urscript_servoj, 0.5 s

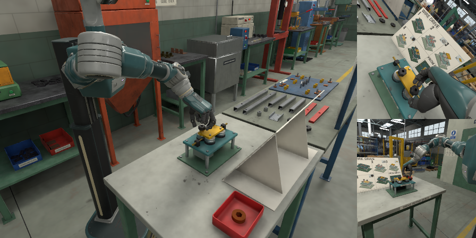R joints 117 44 -125 125 59 -66 97, 502 -112 146, -1 1 -100, 99 -13 -1, 37, tips 15 21 125, 24 73 125, 6 72 125, -10 40 66, -22 39 59. Torso joints 717. Base. Camera 584 -860 566, -20 86 -46, 98 21 -3
servoj([2.0499, 0.7730, -2.1770, 2.1815, 1.0226, -1.1522, 1.6880])
rq_move(157)
set_thumb([0.015, 0.021, 0.125])
set_index([0.024, 0.073, 0.125])
set_middle([0.006, 0.072, 0.125])
set_ring([-0.010, 0.040, 0.066])
set_little([-0.022, 0.039, 0.059])
set_torso([0.717])
set_base([0.000, 0.000, 0.0000])

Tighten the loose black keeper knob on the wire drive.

servoj([2.0878, 0.9390, -2.2546, 2.0631, 1.4280, -0.6166, 0.4983])
rq_move(156)
set_thumb([0.015, 0.020, 0.125])
set_middle([0.006, 0.073, 0.125])
set_little([-0.021, 0.039, 0.059])
set_base([0.000, 0.000, -0.0002])
